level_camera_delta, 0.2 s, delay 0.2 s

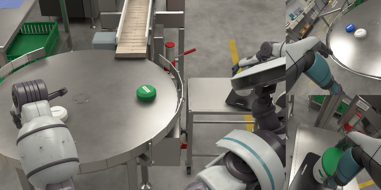R 522 1338 1913, 1 100 0, -82 1 57, 90, tips 22 4 154, 30 114 155, 5 115 155. L -396 868 985, 0 100 0, 66 0 -75, 119, tips 22 14 152, 30 -130 154, 6 -130 154. Camera 2021, -3 60 80, 100 4 0

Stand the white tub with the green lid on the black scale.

R505531498499500501485t501511501i499491501m500497500 L500500499
